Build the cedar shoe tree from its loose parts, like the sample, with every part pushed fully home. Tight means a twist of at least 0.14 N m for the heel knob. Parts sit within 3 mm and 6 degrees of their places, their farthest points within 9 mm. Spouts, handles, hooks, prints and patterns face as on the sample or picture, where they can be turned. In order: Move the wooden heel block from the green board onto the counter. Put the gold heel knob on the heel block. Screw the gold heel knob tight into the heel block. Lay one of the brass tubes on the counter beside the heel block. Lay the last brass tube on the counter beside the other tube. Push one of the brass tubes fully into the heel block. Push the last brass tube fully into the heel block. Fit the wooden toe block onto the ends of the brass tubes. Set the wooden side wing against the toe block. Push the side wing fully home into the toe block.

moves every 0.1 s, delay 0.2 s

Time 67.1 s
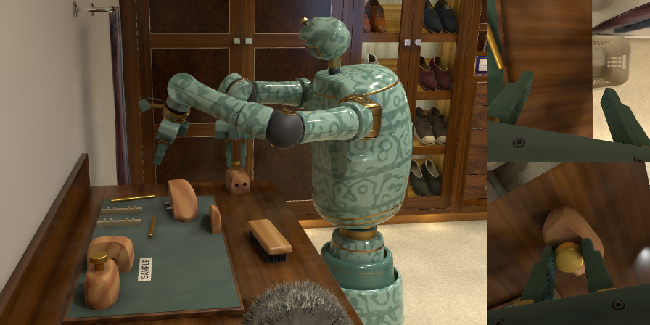C515 R494605629501600500600499492028e499561700 L440590615464589529509473596075e521561567

L488467478488484506500e500468512
L490467478490485506500e502473511
L493469480491487506500e504476509
L496474484493490505500e503480508
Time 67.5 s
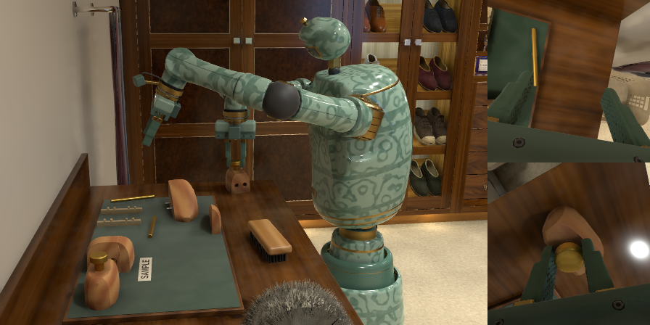C515 R494605629501600500600499492028e499561700 L433576606454589501485491598075e520546573

L497480488495492504500e503486506
L498485491497494503500
L500492495498497502500
hold
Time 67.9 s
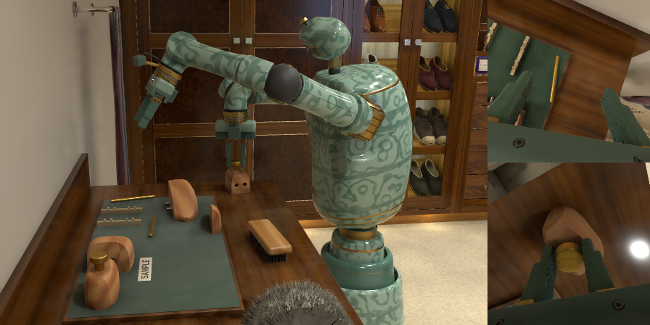C515 R494605629501600500600499491028e499561700 L431566599449585486471498596075e521537576

hold
L501512501500500500475
L501525501
L501537500
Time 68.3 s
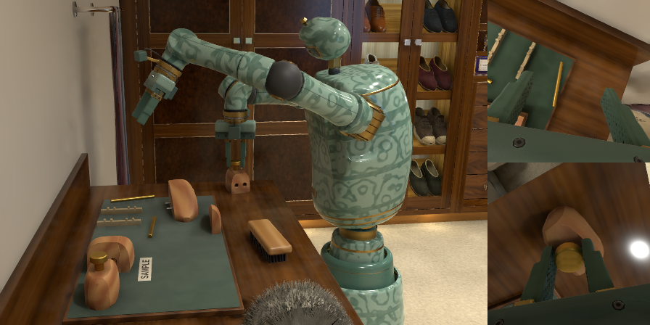C515 R494605629501600500600499491028e499561700 L430563597447583482467500594075e522536577

L501543500
L501545500
L501541500
L501532501
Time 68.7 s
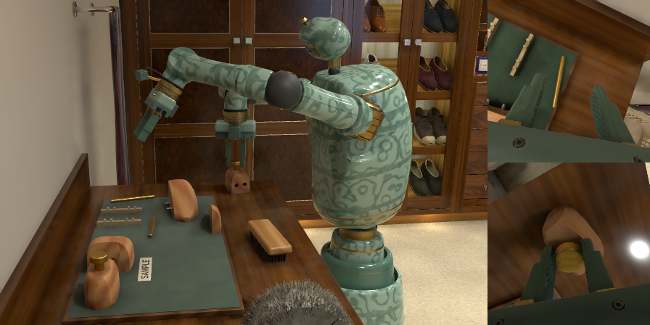C515 R494605629501600500600499492028e499561700 L430577597447583481467500594050e521543573

L501523501
L501512500
L501504500
hold
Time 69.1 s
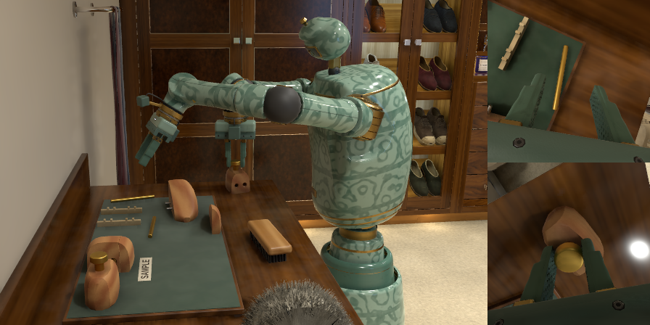C515 R494605629501600500600499491028e499561700 L430592598447583481467500594050e521550570

hold
R501500500500500500522
hold
hold
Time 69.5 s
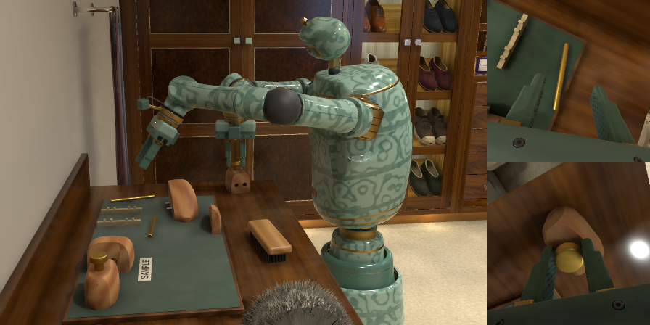C515 R494605629501600500600499491033e499561700 L430593597447583481467500594050e521551570

R500499500
R500499500499488500500
R501499500499467500500
R501499500500452501500
